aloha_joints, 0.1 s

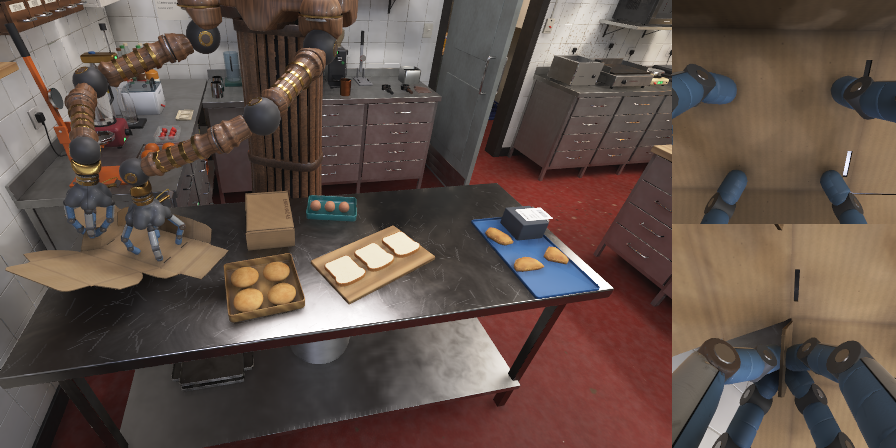R joints 50 74 -101 90 59 -77 5, 765 -333 957, 20 -14 -97, 75 66 6, 3, tips 0 -11 178, 11 1 178, 1 11 178, -11 -1 177. L joints -1 76 -106 63 84 -69 17, 704 -144 901, 0 -1 -100, -65 76 -1, 110, tips 0 65 178, 65 0 179, 0 -65 179, -65 0 178. Torso joints 477. Base. Camera 1481 673 1723, -78 -19 -59, -26 96 4
[-0.013, 1.325, -1.854, 1.095, 1.471, -1.201, 0.304, 0.56, 0.000, 0.065, 0.178, 0.065, 0.000, 0.179, 0.000, -0.065, 0.179, -0.065, 0.000, 0.178, 0.872, 1.283, -1.765, 1.573, 1.030, -1.338, 0.092, 0.01, 0.000, -0.011, 0.178, 0.011, 0.001, 0.178, 0.001, 0.011, 0.178, -0.011, -0.001, 0.177, 0.477, 0.000, 0.000, 0.000]

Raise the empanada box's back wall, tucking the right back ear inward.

[-0.026, 1.305, -1.861, 1.061, 1.466, -1.191, 0.299, 0.57, 0.000, 0.065, 0.178, 0.059, -0.010, 0.180, 0.001, -0.065, 0.180, -0.069, -0.003, 0.181, 0.964, 1.256, -1.817, 1.732, 0.855, -1.294, 0.219, 0.00, 0.000, 0.010, 0.163, -0.020, -0.001, 0.154, -0.001, -0.022, 0.154, 0.019, 0.000, 0.155, 0.475, 0.000, 0.000, 0.000]
